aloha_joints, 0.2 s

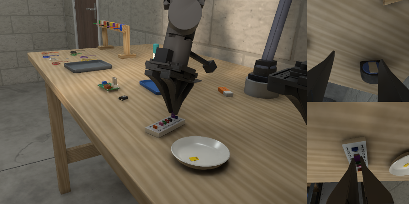R joints 44 24 94 44 101 33, 364 -21 38, 35 7 -94, -16 99 2, 10. L joints 1 27 73 82 89 -2, 398 293 116, -4 -2 -100, 5 100 -2, 75. Camera 772 351 260, -64 -69 -35, -74 68 2
[0.014, 0.469, 1.269, 1.438, 1.549, -0.039, 1.00, 0.764, 0.422, 1.641, 0.768, 1.761, 0.578, 0.13]

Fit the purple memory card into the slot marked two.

[0.014, 0.469, 1.269, 1.438, 1.549, -0.039, 1.00, 0.764, 0.441, 1.641, 0.765, 1.762, 0.578, 0.08]
